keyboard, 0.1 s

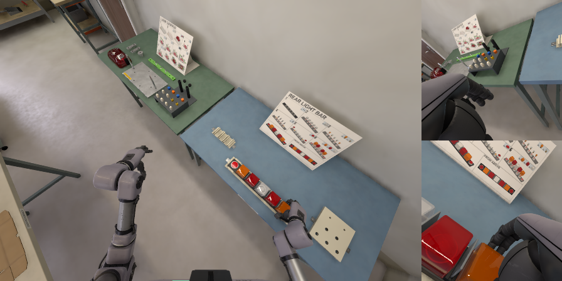R 398 831 -26, -1 100 0, 70 0 71, 56, tips 15 10 124, 24 81 126, 5 82 126, -12 43 55, -28 40 51. L -309 660 181, 0 100 0, 0 0 -100, 96, tips 15 12 123, 26 -105 124, 5 -106 125, -16 -106 122, -40 -102 103. Base. Head 0 66. Camera 892, 0 91 41, 100 0 0

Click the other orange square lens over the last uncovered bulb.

R> r19 z16 thumb 0 -2 0 index 0 4 0 middle 0 4 0 ring 0 1 1 little 0 0 1
